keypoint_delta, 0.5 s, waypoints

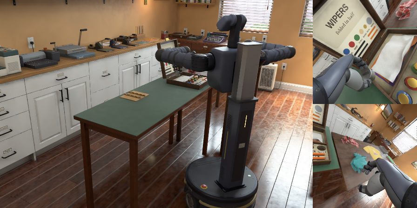R 698 526 2383, -3 98 17, -20 -18 96, 39, tips 15 20 124, 24 74 126, 7 74 125, -10 40 66, -21 39 59. L 200 608 2312, 0 100 0, 53 0 -85, 35, tips 15 -23 124, 24 -72 125, 6 -73 125, -10 -43 56, -22 -42 51. Base. Camera 1510, 1 37 93, 100 -3 0

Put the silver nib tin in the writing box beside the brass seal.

R504500499498500505500501496t500501500i500500500m500500500r500500500l500500499 L504499501491499513506499487t501487498i499507499m500506499r500500500l500500500 B500500368
